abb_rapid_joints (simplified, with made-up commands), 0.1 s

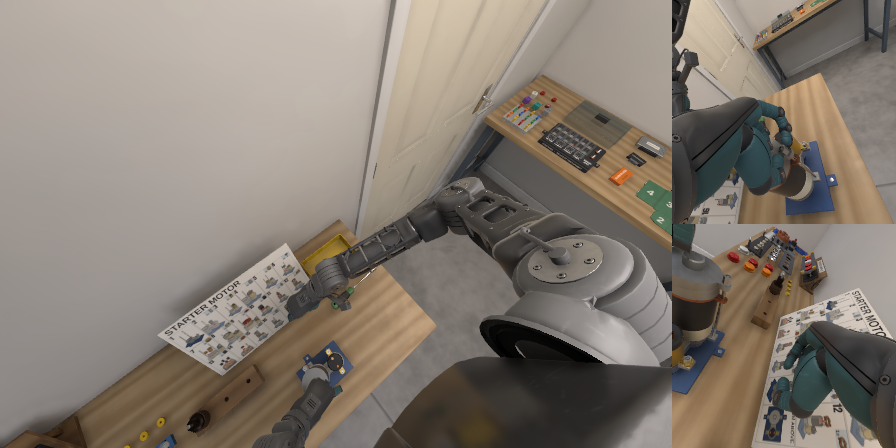R joints 30 41 -83 99 43 -29 -8, 340 -60 172, 0 0 -100, 34 94 0, 5, tips 17 32 107, 18 62 108, 6 43 74, -10 40 66. L joints -31 29 -32 119 -142 56 124, 146 64 197, -7 -1 -100, -9 100 0, 0, tips 8 -36 106, 27 -57 108, 7 -44 70, -10 -41 62. Torso joints 744. Base. Camera 200 -46 1027, 28 -32 -90, -75 -66 0
T_ROB_R: MoveAbsJ [29.7,41.5,-82.6,98.7,43.5,-29.5,-7.9], v10, fine, tool0;
T_ROB_R: g_MoveTo 5.3;
T_ROB_R: Set_thumb [17.2,32.2,106.7];
T_ROB_R: Set_index [18.3,61.9,107.9];
T_ROB_R: Set_middle [6.3,43.2,74.1];
T_ROB_R: Set_ring [-10.0,40.2,66.1];
T_ROB_L: MoveAbsJ [-31.5,29.4,-32.4,119.4,-142.3,55.6,124.2], v10, fine, tool0;
T_ROB_L: g_MoveTo 0.0;
T_ROB_L: Set_thumb [7.8,-35.9,105.6];
T_ROB_L: Set_index [27.3,-56.6,107.8];
T_ROB_L: Set_middle [6.7,-44.4,70.4];
T_ROB_L: Set_ring [-10.1,-41.4,62.4];
Set_torso [744.2];
Set_base [0.0,0.0,0.0];

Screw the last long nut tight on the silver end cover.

T_ROB_R: g_MoveTo 5.4;
T_ROB_R: Set_thumb [16.9,31.4,106.5];
T_ROB_R: Set_index [18.3,62.5,107.7];
T_ROB_R: Set_middle [6.3,43.2,73.8];
T_ROB_R: Set_ring [-10.0,40.2,65.7];
T_ROB_L: g_MoveTo 4.4;
T_ROB_L: Set_thumb [13.8,-32.9,105.6];
T_ROB_L: Set_index [22.3,-61.6,107.8];
T_ROB_L: Set_middle [6.7,-44.4,69.7];
T_ROB_L: Set_ring [-10.0,-41.4,61.6];
Set_base [0.0,-0.2,0.0];
